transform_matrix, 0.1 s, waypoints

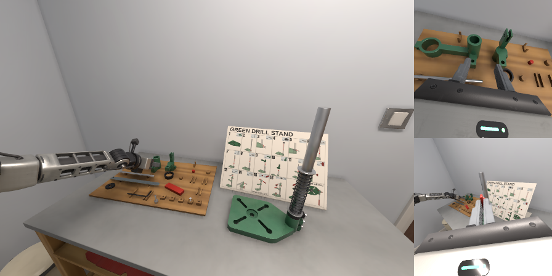R 411 -276 369, 60 80 -3, 80 -60 0, 5. L 585 525 85, 82 10 -56, 11 -99 -2, 54. Base. Head 22 20. Camera 126 36 448, 87 36 -34, 38 -92 0
right matrix: 0.017 0.802 0.597 0.411 0.029 -0.597 0.802 -0.276 0.999 0.004 -0.034 0.369; gripper: 0.005
left matrix: 0.561 0.107 0.821 0.585 0.044 -0.994 0.100 0.525 0.827 -0.020 -0.562 0.085; gripper: 0.054
base: 0.000 0.000 0.000
head: 0.391 0.351

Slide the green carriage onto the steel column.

right matrix: 0.025 0.802 0.597 0.411 0.038 -0.597 0.801 -0.276 0.999 0.003 -0.046 0.369; gripper: 0.000
left matrix: 0.527 0.177 0.831 0.594 0.094 -0.984 0.150 0.547 0.845 -0.001 -0.535 0.066
base: 0.000 0.000 -0.001
head: 0.386 0.351
